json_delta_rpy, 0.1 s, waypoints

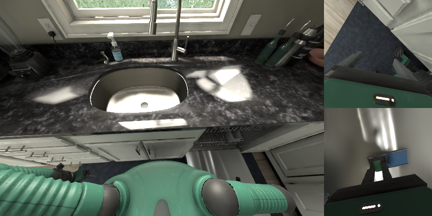R 29 -564 213, -4 1 -100, 1 -100 -1, 24. L 148 475 551, 0 0 -100, 48 -88 0, 110. Base. Camera 103 -4 1364, 58 -3 -81, -5 -100 0

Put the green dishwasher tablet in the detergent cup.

{"right": {"position": {"x": 2.1, "y": 1.0, "z": -0.1}, "grip": 0.18}, "left": {"position": {"x": -0.2, "y": 0.6, "z": -0.5}, "rotation": {"roll": -0.1, "pitch": 0.0, "yaw": 0.0}}, "base": {"forward": 0.5, "left": 0.0, "turn_left": 0.0}}
